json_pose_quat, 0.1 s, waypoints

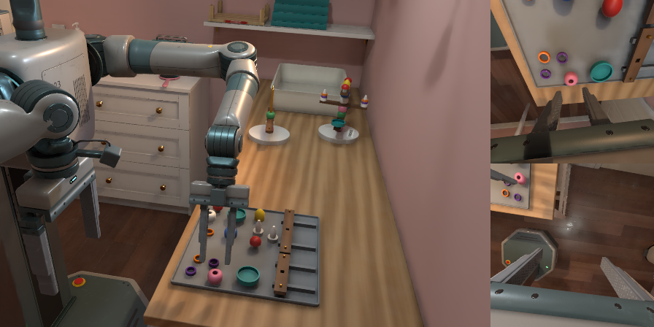R 343 -410 226, 0 0 -100, 0 -100 0, 128. L 539 -193 77, 3 -42 -91, 100 7 0, 45. Base. Camera 685 -894 698, -11 88 -47, 99 16 5
{"right": {"position": [0.343, -0.410, 0.226], "rotation": [0.000, -1.000, 0.000, 0.001], "gripper": 0.128}, "left": {"position": [0.539, -0.193, 0.077], "rotation": [0.160, 0.665, 0.714, -0.147], "gripper": 0.045}, "base": [0.000, 0.000, 0.000]}

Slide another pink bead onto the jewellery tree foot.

{"left": {"position": [0.539, -0.193, 0.055], "rotation": [0.158, 0.664, 0.715, -0.148]}, "base": [0.000, -0.001, 0.000]}
